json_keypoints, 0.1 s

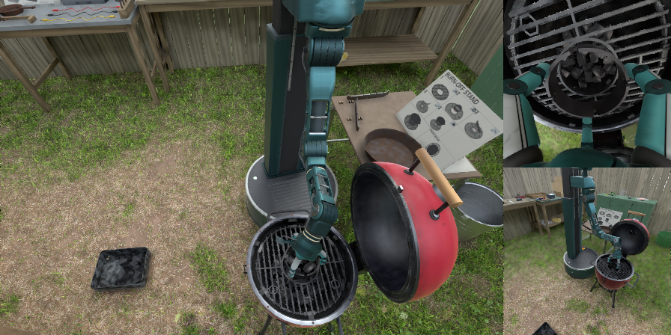R 519 -165 515, 1 0 -100, -59 81 0, 119, tips 0 -69 153, 59 34 153, -57 33 153. Base. Camera 823 -412 1465, -62 14 -77, 24 97 -2
{"arm": {"points": [518.6, -165.4, 634.6, 560.3, -221.4, 514.8, 478.2, -109.3, 514.4], "thumb": [0.0, -68.8, 153.1], "index": [59.3, 34.2, 152.9], "middle": [-57.1, 33.0, 153.0]}, "base": [0.0, 0.0, 0.000]}

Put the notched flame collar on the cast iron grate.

{"arm": {"points": [517.6, -163.4, 616.5, 554.9, -213.5, 496.6, 481.2, -113.3, 496.4], "thumb": [0.0, -41.0, 152.9], "index": [19.3, 16.2, 149.9], "middle": [-22.1, 14.0, 149.0]}, "base": [0.1, 0.0, 0.000]}
